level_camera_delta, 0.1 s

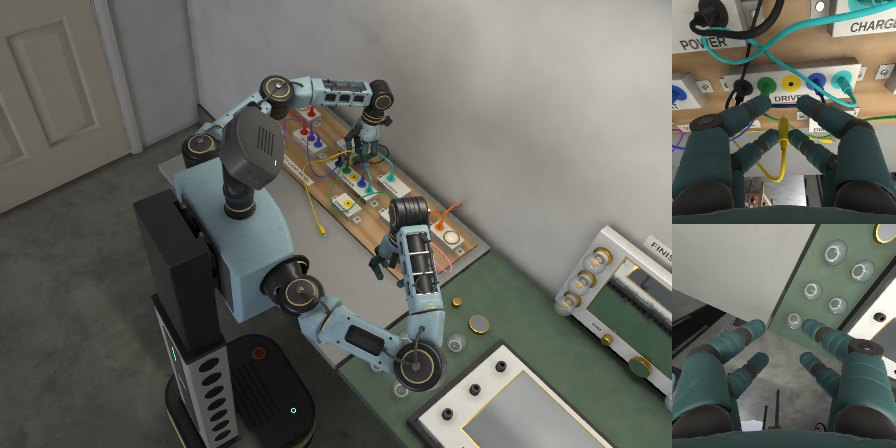R 218 1199 800, 0 100 0, 93 0 -37, 31, tips 19 -24 131, 19 24 131, -19 24 131, -19 -24 131. L 164 1376 1344, -20 97 -14, 57 0 -82, 22, tips 19 19 131, 19 -19 131, -19 -11 129, -19 11 129. Base. Camera 1500, 6 79 61, 100 -7 0

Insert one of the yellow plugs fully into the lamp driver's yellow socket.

R500500500500500500500i500500500m500500500r500500500 L506522499499501503499t500499500i500500500m500516493r500484493 B500500500
